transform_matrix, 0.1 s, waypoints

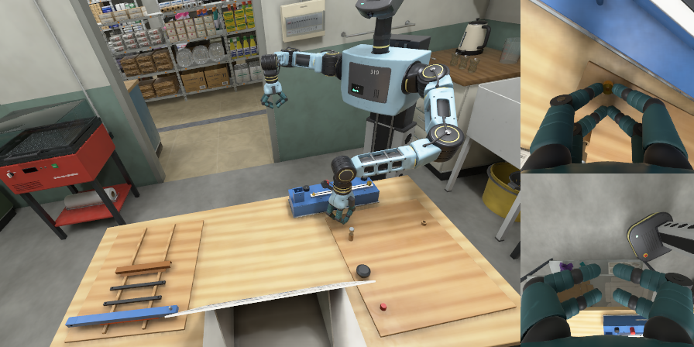R 362 -340 234, 0 0 -100, -87 50 0, 13, tips 19 -15 109, 19 14 109, -19 15 109, -19 -15 109. L 539 241 29, 0 0 -100, -100 0 0, 10, tips 18 13 130, 19 -12 131, -19 -5 130, -19 6 130. Base. Camera 1083 678 770, -39 -70 -60, -81 57 -14
right matrix: -0.500 -0.866 0.001 0.362 -0.866 0.500 0.001 -0.340 -0.001 0.000 -1.000 0.234; gripper: 0.013; thumb: 0.019 -0.015 0.109; index: 0.019 0.014 0.109; middle: -0.019 0.015 0.109; ring: -0.019 -0.015 0.109
left matrix: 0.001 -1.000 0.002 0.539 -1.000 -0.001 0.002 0.241 -0.002 -0.002 -1.000 0.029; gripper: 0.010; thumb: 0.018 0.013 0.130; index: 0.019 -0.012 0.131; middle: -0.019 -0.005 0.130; ring: -0.019 0.006 0.130
base: 0.000 0.000 0.000

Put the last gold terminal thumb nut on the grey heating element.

right matrix: -0.500 -0.866 0.001 0.363 -0.866 0.500 0.000 -0.340 -0.001 -0.001 -1.000 0.234; gripper: 0.012; thumb: 0.019 -0.014 0.109; middle: -0.019 0.014 0.108; ring: -0.019 -0.014 0.108
left matrix: 0.011 -1.000 -0.004 0.540 -1.000 -0.011 -0.002 0.242 0.002 0.004 -1.000 0.041; gripper: 0.000; thumb: 0.018 0.004 0.126; index: 0.019 0.004 0.123; middle: -0.019 0.008 0.123; ring: -0.019 -0.007 0.123
base: -0.001 0.000 0.000
